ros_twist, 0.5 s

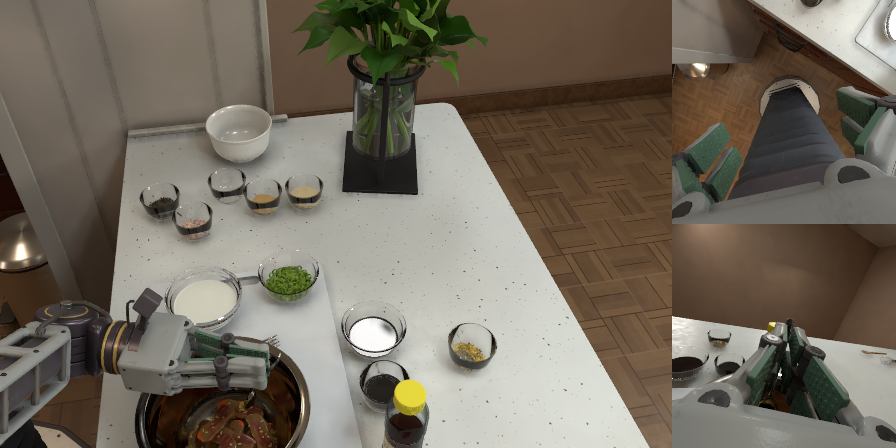R 292 -647 198, 45 -89 -3, -90 -45 0, 6. L 349 -50 346, 0 0 -100, 0 -100 0, 112. Camera -20 -975 851, 60 41 -69, 56 -83 0

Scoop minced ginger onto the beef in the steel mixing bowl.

right_twist: {linear: {x: -0.017, y: 0.019, z: 0.022}, angular: {x: -0.18, y: -0.09, z: -0.01}}
right_gripper: {position: 0.000}
left_twist: {linear: {x: -0.001, y: 0.000, z: 0.000}, angular: {x: 0.00, y: 0.00, z: 0.00}}
left_gripper: {position: 0.112}
